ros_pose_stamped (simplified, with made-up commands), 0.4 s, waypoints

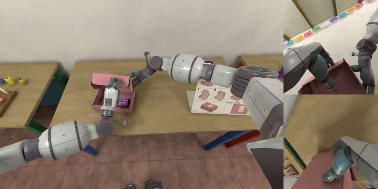R 676 6 902, -20 97 -14, 27 -9 -96, 99, tips 21 -2 153, 30 117 155, 5 118 154. L 590 47 999, 94 -28 -22, -21 6 -98, 58, tips 13 12 151, 30 -66 155, 5 -67 154. Base. Head -9 54. Camera 110 -11 1531, 58 -10 -81, -16 -99 0
right_pose: {position: {x: 0.6764, y: 0.0057, z: 0.9020}, orientation: {x: -0.737, y: -0.169, z: -0.016, w: 0.655}}
right_gripper: {position: 0.0989}
right_thumb: {thumb_x: 0.0215, thumb_y: -0.0018, thumb_z: 0.1534}
right_index: {index_x: 0.0301, index_y: 0.1175, index_z: 0.1549}
right_middle: {middle_x: 0.0052, middle_y: 0.1176, middle_z: 0.1542}
left_pose: {position: {x: 0.5901, y: 0.0467, z: 0.9986}, orientation: {x: -0.466, y: 0.625, z: -0.502, w: 0.375}}
left_gripper: {position: 0.0583}
left_thumb: {thumb_x: 0.0127, thumb_y: 0.0123, thumb_z: 0.1511}
left_index: {index_x: 0.0302, index_y: -0.0658, index_z: 0.1554}
left_middle: {middle_x: 0.0052, middle_y: -0.0670, middle_z: 0.1542}
base: {forward: 0.0000, left: 0.0000, turn_left: 0.000}
head: {pan: -0.163, tilt: 0.947}

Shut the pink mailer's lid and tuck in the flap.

right_pose: {position: {x: 0.6605, y: 0.0106, z: 0.9005}, orientation: {x: -0.755, y: -0.252, z: -0.104, w: 0.596}}
right_gripper: {position: 0.0991}
right_thumb: {thumb_x: 0.0213, thumb_y: -0.0017, thumb_z: 0.1534}
right_index: {index_x: 0.0301, index_y: 0.1177, index_z: 0.1549}
right_middle: {middle_x: 0.0046, middle_y: 0.1181, middle_z: 0.1548}
left_pose: {position: {x: 0.5530, y: 0.0565, z: 0.9660}, orientation: {x: -0.516, y: 0.695, z: -0.402, w: 0.299}}
left_gripper: {position: 0.0561}
left_thumb: {thumb_x: 0.0126, thumb_y: 0.0134, thumb_z: 0.1511}
left_index: {index_x: 0.0299, index_y: -0.0628, index_z: 0.1545}
left_middle: {middle_x: 0.0061, middle_y: -0.0626, middle_z: 0.1523}
base: {forward: -0.0002, left: 0.0000, turn_left: 0.000}
